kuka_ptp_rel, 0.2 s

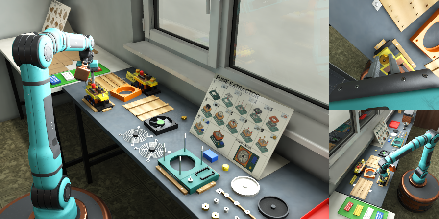R joints -65 5 105 0 69 167, 332 569 95, 0 1 -100, 98 -21 0, 25. Base. Camera 180 -1197 894, 27 83 -49, 95 -32 -2

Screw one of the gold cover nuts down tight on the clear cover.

PTP_REL {A1 0.06, A2 0.03, A3 -0.03, A4 0.14, A5 0.09, A6 -17.62}
GRIP(40.1)
